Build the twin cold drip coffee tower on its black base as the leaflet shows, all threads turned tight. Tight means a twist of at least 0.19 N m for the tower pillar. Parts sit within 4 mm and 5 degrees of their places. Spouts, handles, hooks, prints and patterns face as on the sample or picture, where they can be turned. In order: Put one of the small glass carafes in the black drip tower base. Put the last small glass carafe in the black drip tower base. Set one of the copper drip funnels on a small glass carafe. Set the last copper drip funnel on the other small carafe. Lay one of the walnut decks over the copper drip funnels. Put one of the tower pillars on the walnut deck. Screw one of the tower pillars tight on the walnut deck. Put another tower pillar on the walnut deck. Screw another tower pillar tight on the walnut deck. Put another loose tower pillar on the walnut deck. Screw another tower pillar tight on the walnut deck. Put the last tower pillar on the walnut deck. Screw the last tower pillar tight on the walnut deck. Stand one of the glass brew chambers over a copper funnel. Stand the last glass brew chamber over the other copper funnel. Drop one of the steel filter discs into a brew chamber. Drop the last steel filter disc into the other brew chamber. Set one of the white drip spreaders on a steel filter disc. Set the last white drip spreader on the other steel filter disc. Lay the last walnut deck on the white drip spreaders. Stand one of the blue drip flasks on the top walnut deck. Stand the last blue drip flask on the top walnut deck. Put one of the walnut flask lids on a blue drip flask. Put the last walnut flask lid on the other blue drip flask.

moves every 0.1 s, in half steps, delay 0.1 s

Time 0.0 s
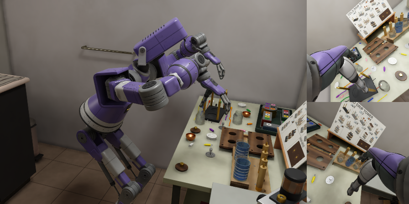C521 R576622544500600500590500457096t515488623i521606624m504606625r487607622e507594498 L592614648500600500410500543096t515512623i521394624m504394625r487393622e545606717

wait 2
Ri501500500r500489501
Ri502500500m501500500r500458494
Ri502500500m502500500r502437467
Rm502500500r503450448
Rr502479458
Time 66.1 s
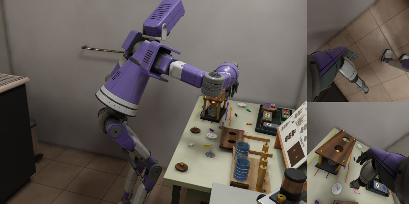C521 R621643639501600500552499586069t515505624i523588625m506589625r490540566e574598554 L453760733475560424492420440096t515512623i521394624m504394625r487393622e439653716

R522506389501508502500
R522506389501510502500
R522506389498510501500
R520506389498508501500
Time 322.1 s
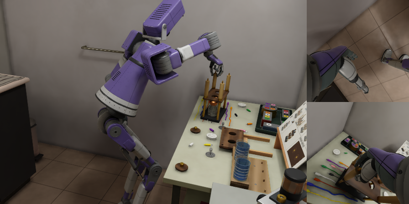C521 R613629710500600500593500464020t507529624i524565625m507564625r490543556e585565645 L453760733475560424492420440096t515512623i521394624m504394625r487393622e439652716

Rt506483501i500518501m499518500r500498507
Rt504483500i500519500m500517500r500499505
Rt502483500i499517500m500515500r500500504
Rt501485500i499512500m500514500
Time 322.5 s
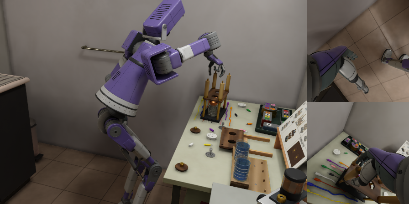C521 R613629710500600500593500464059t514511624i524585626m506584625r490540563e585565645 L453760733475560424492420440096t515512623i521394624m504394625r487393622e439653716

Ri500507500
Ri500502500
hold
hold
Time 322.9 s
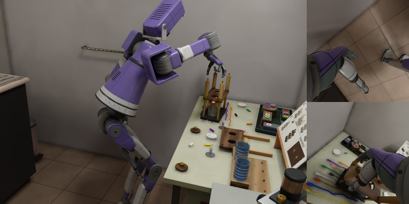C521 R613629710500600500593500464087t515496624i524597625m506598625r490541566e585565645 L453760733475560424492420440096t515512623i521394624m504394625r487393622e439653716

hold
R500498500
R500492500
R500484500
R500468500
R500448500e489470499
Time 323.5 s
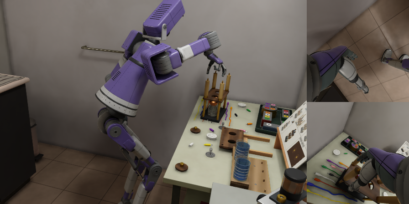C521 R613626710500600500593500464087t515496624i524597625m506598625r490541566e585564645 L453760733475560424492420440096t515512623i521394624m504394625r487393622e439653716

R501442481
R500458446
R502484415
R503508398
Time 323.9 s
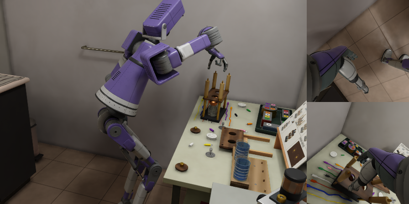C521 R613617703500600500593500464087t515496624i524597625m506598625r490541566e585558640 L453760733475559424492420440096t515512623i521394624m504394625r487393622e439652716

R503522389e524490396
R504526391498498501500e516494398
R502524392e512500397
R502526392e507506397
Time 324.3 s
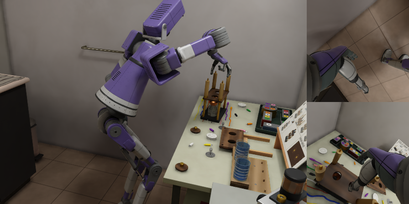C521 R614621681500600500594500465087t515496624i524597625m506598625r490541566e590555619 L453760733475559424492420440096t515512623i521394624m504394625r487393622e439652716

R503526389e501510394
R503528389e494514394
R502526392e488518393
R502524392500498500500e481528389
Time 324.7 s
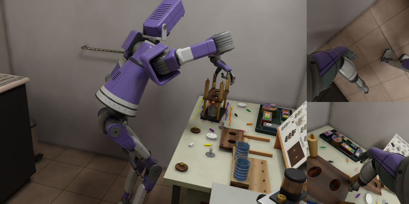C521 R614626658500600500594500465087t515496624i524597625m506598625r490541566e590558597 L453760733475559424492420440096t515512623i521394624m504394625r487393622e439653716

R504526391e477552382
R503528389
R504528391e456562392
R502526394e444568393
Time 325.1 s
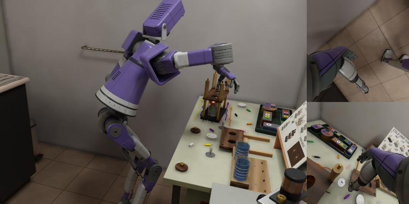C521 R615632635500600501594500466087t515496624i524597625m506598625r490541566e585567573 L453760733475560424492420440096t515512623i521394624m504394625r487393622e439652716

R502524392e431568398
R503526387e418566404
R503526389500498500500e409566415
R501526390
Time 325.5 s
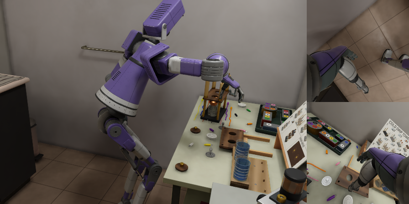C521 R615636616500600501594500466087t515496624i524597625m506598625r490541566e571580551 L453760733475560424492420440096t515512623i521394624m504394625r487393622e439652716

R503526389
R503526389
R504526391498500501500
R501526390e406546474
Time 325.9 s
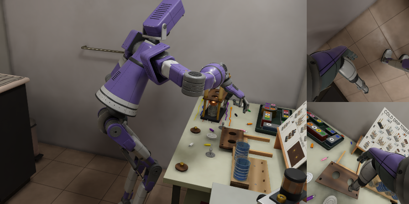C521 R616642593500600501594500467087t515496624i524597625m506598625r490541566e549593537 L453760733475560424492420440096t515512623i521394624m504394625r487393622e439652716

R503526387e410542481
R502526392e420536488
R502526392
R502526394500498500500
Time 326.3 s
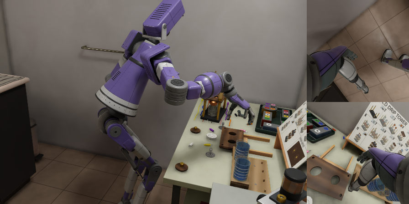C521 R616648567500600501594500467087t515496624i524597625m506598625r490541566e531601533 L453760733475560424492420440096t515512623i521394624m504394625r487393622e439652716

R503526402
R503528418e469510500
R502528446e480514501
R501524473e490508501
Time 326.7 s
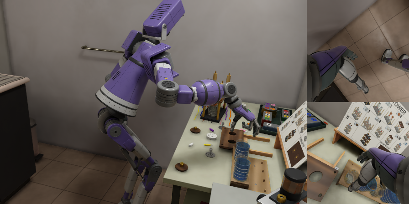C521 R616654548500600501595501468087t515496624i524597625m506598625r490541566e522604533 L453760733475560424492420440096t515512623i521394624m504394625r487393622e439652716

R499518490
hold
hold
hold
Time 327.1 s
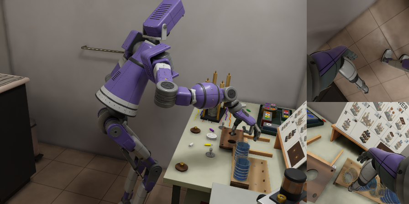C521 R617657546500600501595500468087t515496624i524597625m506598625r490541566e521605533 L453760733475560424492420440096t515512623i521394624m504394625r487393622e439653716

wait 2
R499510502t500505500i500495500m500495500
R499522504498500499500
R499528502t500505500i500495500m500495500
R501530502t500505500i500495500m500495500
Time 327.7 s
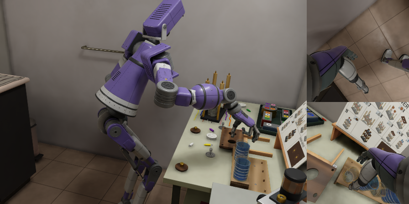C521 R616659547500600499595500468078t515500624i524593625m506594625r490541566e521605533 L453760733475560424492420440096t515512623i521394624m504394625r487393622e439652716

R500530500t500505500i500495500m500495500
R500528500t500505500i500495500m500495500
R500522500t500504500i500495500m500495500
R502514499t500504500i500495500m500495500
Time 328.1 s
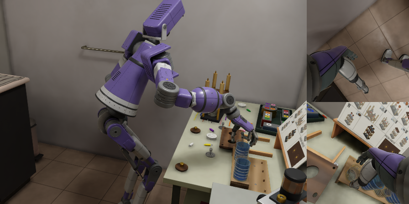C521 R616665547500600499595499468067t515506624i524587625m506588625r490541566e521605533 L453760733475560424492420440096t515512623i521394624m504394625r487393622e439653716

R500508500t500504500i500495500m500495500
Rt500504500i500495500m500495500
Rt500504500i500495500m500495500
R500500500t500504500i500495500m500495500
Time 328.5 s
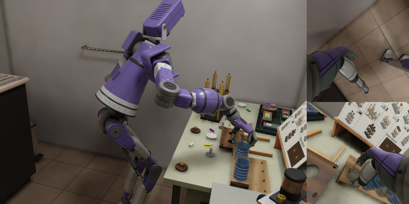C521 R616667547500600499595500468057t515510624i523581625m506582625r490541566e522605533 L453760733475560424492420440096t515512623i521394624m504394625r487393622e439653716

Rt500504500i500495500m500495500
Rt500501500i500499500m500499500
Rt500509499i500497499m500497499r500500499
Rt501518498i499493499m500493498r500500497
Rt501523496i499490498m500490497
Rt501521497r500500497
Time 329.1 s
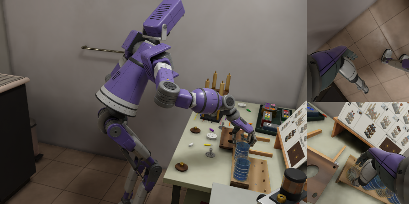C521 R616667547500600499595500468050t515513624i524577625m506578625r490541564e522605533 L453760733475560424492420440096t515512623i521394624m504394625r487393622e439653716

Rt501522496i499488498m500488497r500500497
Rt502522496
Rr500500497
R500494500e496506501
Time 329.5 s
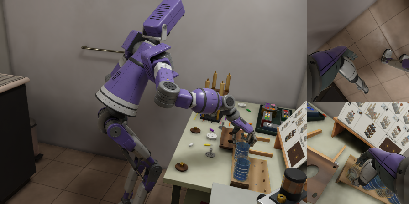C521 R616667547500600499595499468049t515514624i524577625m507578625r490541560e522605533 L453760733475560424492420440096t515512623i521394624m504394625r487393622e439653716

R500488500r500501497
R500482500
R500474500
R502456508r500501499
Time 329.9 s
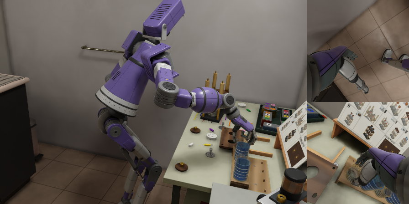C521 R616664547500600499595499468049t515514624i524577625m507578625r490542557e521605533 L453760733475560424492420440096t515512623i521394624m504394625r487393622e439652716

R508440521
R519446555e535492501
R530462587e561488502
R537474606500498500500e578480506
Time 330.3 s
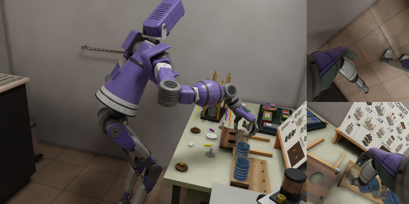C521 R619654554501600500595499468049t515514624i524577625m507578625r490542556e524603533 L453760733475560424492420440096t515512623i521394624m504394625r487393622e439652716

R538478612
R538478612
R535482609
R536478612502498499500
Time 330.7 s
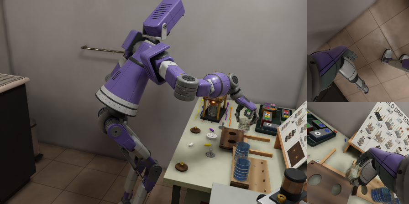C521 R627650577500600499595499469049t515514624i524577625m507578625r490543556e542597535 L453760733475560424492420440096t515512623i521394624m504394625r487393622e439652716

R535478609
R530478610501498502500
R526478611
R521478615500498500500e584450573
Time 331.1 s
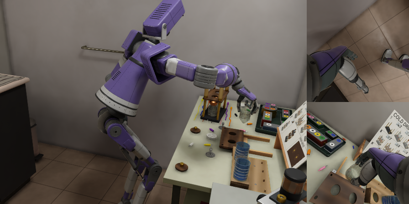C521 R633645600500600500595500470049t515514624i524577625m507578625r490543556e563587545 L453760733475560424492420440096t515512623i521394624m504394625r487393622e439652716

R512478615
R505476612501498498500
R500476616502498499500
R494476618e556466593
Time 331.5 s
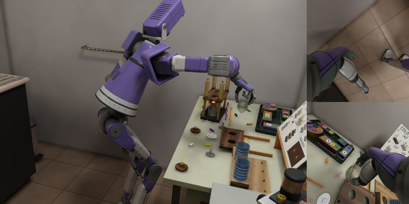C521 R636641623501600500596500471049t515514624i524577625m507578625r490543556e579578560 L453760733475560424492420440096t515512623i521394624m504394625r487393622e439652716

R488476615500498500500e549468597
R481476615e541470597
R476478610500498500500e532476595
R471478609e526478597
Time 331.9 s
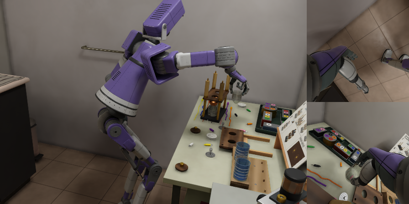C521 R633637644500600500596500471049t515514624i524577625m507578625r490543556e590571580 L453760733475560424492420440096t515512623i521394624m504394625r487393622e439652716

R466476611e520482598
R464476611502498499500e514486598
R461480610e507486602
R463478607501498502500e500488601
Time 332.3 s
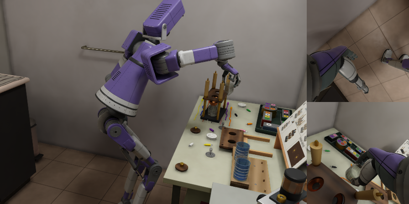C521 R626632670500600500596500472049t515514624i524577625m507578625r490543556e594567601 L453760733475560424492420440096t515512623i521394624m504394625r487393622e439652716

R464480605500498500500e494490601
R471502586500498500500e492502587
R478520564
R487528537
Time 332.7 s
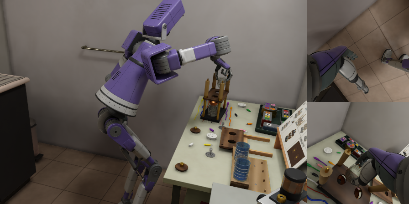C521 R619630690500600500596500473049t515514624i524577625m507578625r490543556e594566621 L453760733475560424492420440096t515512623i521394624m504394625r487393622e439652716

R495526514
R501516502
R499506498
hold
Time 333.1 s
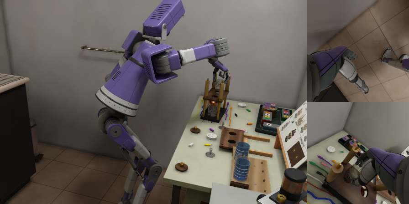C521 R618634693500600500596500473049t515514624i524577625m507578625r490543556e593569626 L453760733475560424492420440096t515512623i521394624m504394625r487393622e439652716

hold
hold
R498502501498500501500
R499506502
R499516502498500501500
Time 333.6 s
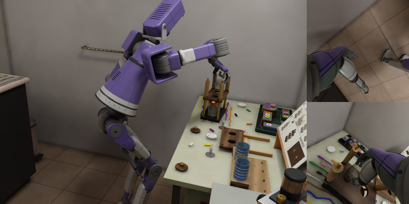C521 R618635693500600500596500473049t515514624i524577625m507578625r490543556e593569626 L453760733475560424492420440096t515512623i521394624m504394625r487393622e439652716

R500524500
R500524500
R500522500
R500520500
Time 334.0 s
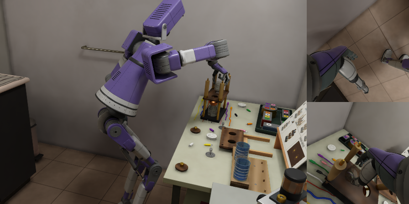C521 R618639693500600499596500473049t515514624i524577625m507578625r490543556e594571627 L453760733475560424492420440096t515512623i521394624m504394625r487393622e439652716

R500518500
R500514500
R500512500
hold
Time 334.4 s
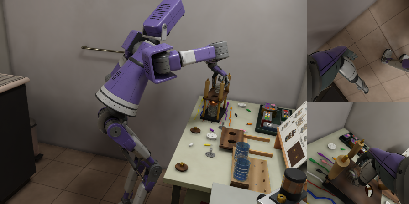C521 R618643693500600499596500473049t515514624i524577625m507578625r490543556e594574628 L453760733475560424492420440096t515512623i521394624m504394625r487393622e439652716

hold
Rt502517497i499491499m499491498
Rt500506500i500497500m500497500
Rt500499500i500501500m500501500
Rt500499500i500501500
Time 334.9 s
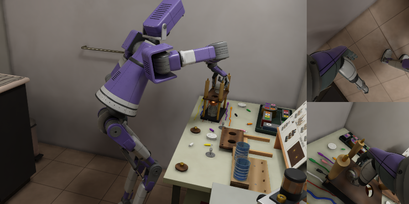C521 R618643693500600499596500473050t516513624i524577625m506578625r490543556e594574628 L453760733475560424492420440096t515512623i521394624m504394625r487393622e439652716

Rt500499500i500502500m500502500
Rt500498500i500502500m500502500
Rt500495500i500506500m500506500r500499501
Rt500490500i500511500m500511500r500499505
Rt500487500i500515500m500515500r500499505
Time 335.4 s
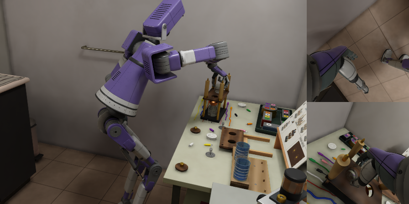C521 R618643693500600499596500473057t515509624i524581625m506582625r490542556e594574628 L453760733475560424492420440096t515512623i521394624m504394625r487393622e439652716

Rt500489500i500512500m500512500r500499506
Rt500494500i500507500r500499505
hold
Rr500500502
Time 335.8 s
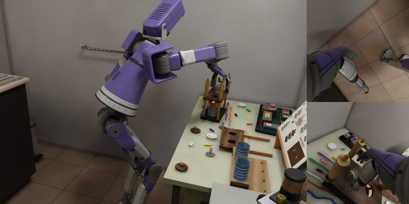C521 R618643693500600499596500473086t515496624i524597625m506597625r490540564e594574628 L453760733475560424492420440096t515512623i521394624m504394625r487393622e439652716

hold
R500496500
R500488500
R500476500e496480499
R499454498
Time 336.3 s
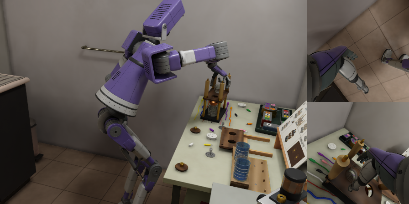C521 R618642693500600499596500473087t515496624i524597625m506597625r490540566e594574628 L453760733475560424492420440096t515512623i521394624m504394625r487393622e439652716

R498432492
R499420471500498500500
R498422445500494500500
R496448414500492500500e499466405
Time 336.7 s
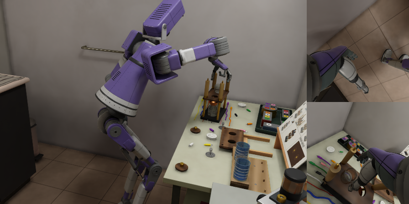C521 R617632692500600499596500474087t515496624i524597625m506597625r490540566e593567624 L453760733475559424492420440096t515512623i521394624m504394625r487393622e439652716

R494480394500492500500e498480385
R492508386499490502500e495500381
R494518384499490502500e490514376
R494522386500490500500e480520379
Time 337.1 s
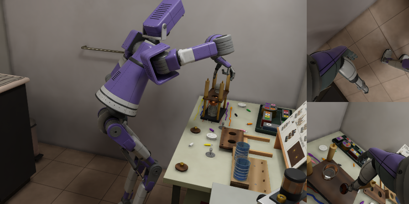C521 R616624671500600499598500480087t515496624i524597625m506597625r490540566e593562601 L453760733475559424492420440096t515512623i521394624m504394625r487393622e439652716

R494520386500490500500e469524376
R492522386500490500500e458532377
R492522386498492501500
R493520388498492501500
